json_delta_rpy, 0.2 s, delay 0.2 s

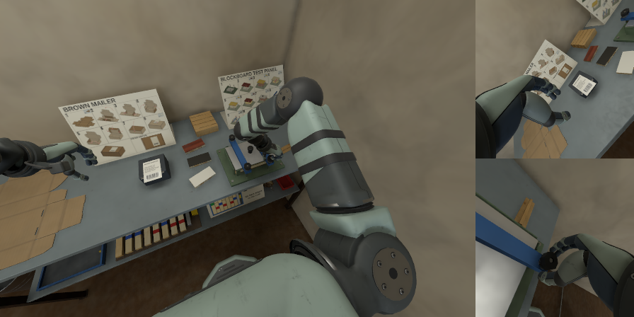R 477 -346 104, 0 0 -100, -27 -96 0, 43, tips 12 12 104, 20 67 106, 5 67 105, -9 34 55. L 484 243 349, 0 0 -100, -99 17 0, 36, tips 12 -15 104, 20 -63 105, 6 -63 105, -8 -34 55. Base. Head -23 53. Camera 124 -28 694, 56 -24 -80, -39 -92 0

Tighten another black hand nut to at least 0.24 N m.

{"right": {"position": {"x": -0.6, "y": -0.5, "z": 0.0}, "rotation": {"roll": 0.2, "pitch": 0.0, "yaw": 22.9}}, "left": {"position": {"x": -0.2, "y": 0.5, "z": 0.0}}}
